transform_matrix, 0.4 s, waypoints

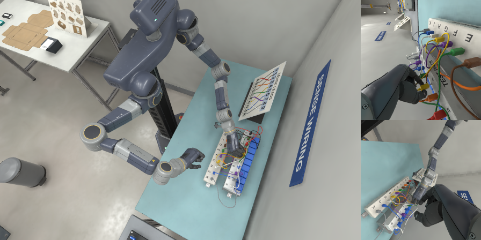R 402 -374 309, 57 10 -81, -17 98 0, 9, tips 15 30 124, 15 65 125, 6 43 74, -10 40 66, -21 39 60. L 576 -196 135, 82 -1 -57, 1 100 0, 4, tips 15 -34 125, 16 -61 126, 6 -44 74, -10 -41 66, -21 -39 59. Base. Camera 514 -567 1222, -28 35 -89, 90 43 -12
right matrix: -0.802 -0.173 0.572 0.402 -0.144 0.985 0.097 -0.374 -0.580 -0.005 -0.815 0.309; gripper: 0.009; thumb: 0.015 0.030 0.124; index: 0.015 0.065 0.125; middle: 0.006 0.043 0.074; ring: -0.010 0.040 0.066; little: -0.021 0.039 0.060
left matrix: -0.575 0.008 0.818 0.576 0.001 1.000 -0.010 -0.196 -0.818 -0.005 -0.575 0.135; gripper: 0.004; thumb: 0.015 -0.034 0.125; index: 0.016 -0.061 0.126; middle: 0.006 -0.044 0.074; ring: -0.010 -0.041 0.066; little: -0.021 -0.039 0.059
base: 0.000 0.000 0.000

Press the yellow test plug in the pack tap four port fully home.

right matrix: -0.802 -0.173 0.572 0.402 -0.144 0.985 0.096 -0.374 -0.580 -0.005 -0.815 0.309; gripper: 0.010; thumb: 0.015 0.029 0.124; index: 0.015 0.065 0.126; middle: 0.006 0.043 0.075; ring: -0.010 0.040 0.067
left matrix: -0.573 0.008 0.820 0.576 -0.001 1.000 -0.011 -0.196 -0.820 -0.007 -0.573 0.135; gripper: 0.000; thumb: 0.017 -0.053 0.118; index: 0.018 -0.041 0.119; middle: 0.006 -0.044 0.071; ring: -0.010 -0.041 0.063; little: -0.021 -0.039 0.056
